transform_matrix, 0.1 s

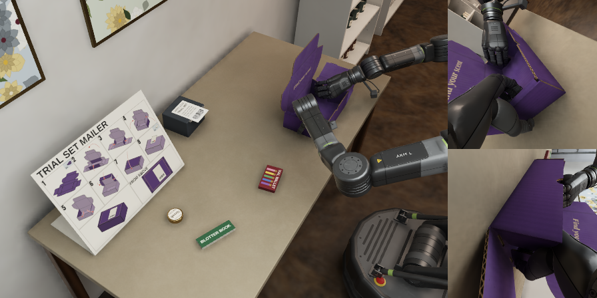R 584 -108 22, 78 -7 -62, 8 100 0, 0, tips 15 35 123, 21 47 124, 4 49 124, -13 47 122, -27 48 109. L 550 98 24, 24 -3 -97, -1 100 -3, 42, tips 15 -17 125, 21 -76 125, 4 -71 125, -13 -72 122, -27 -73 109. Base. Camera 170 1196 1089, 38 -57 -73, -83 -55 0
right matrix: -0.618 0.085 0.782 0.584 0.054 0.996 -0.066 -0.108 -0.785 0.001 -0.620 0.022; gripper: 0.000; thumb: 0.015 0.035 0.123; index: 0.021 0.047 0.124; middle: 0.004 0.049 0.124; ring: -0.013 0.047 0.122; little: -0.027 0.048 0.109
left matrix: -0.970 -0.012 0.242 0.550 -0.019 0.999 -0.029 0.098 -0.241 -0.033 -0.970 0.024; gripper: 0.042; thumb: 0.015 -0.017 0.125; index: 0.021 -0.076 0.125; middle: 0.004 -0.071 0.125; ring: -0.013 -0.072 0.122; little: -0.027 -0.073 0.109
base: 0.000 0.000 0.000

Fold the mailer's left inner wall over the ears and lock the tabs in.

right matrix: -0.616 0.084 0.783 0.583 0.051 0.996 -0.066 -0.108 -0.786 0.000 -0.618 0.018; thumb: 0.016 0.056 0.114; index: 0.019 0.028 0.115; middle: 0.004 0.048 0.123; ring: -0.013 0.046 0.121; little: -0.027 0.047 0.109
left matrix: -0.971 -0.022 0.240 0.550 -0.023 1.000 -0.002 0.101 -0.240 -0.007 -0.971 0.021; gripper: 0.032; thumb: 0.015 -0.026 0.124; index: 0.021 -0.073 0.125; middle: 0.004 -0.072 0.124; ring: -0.013 -0.069 0.122; little: -0.027 -0.070 0.109
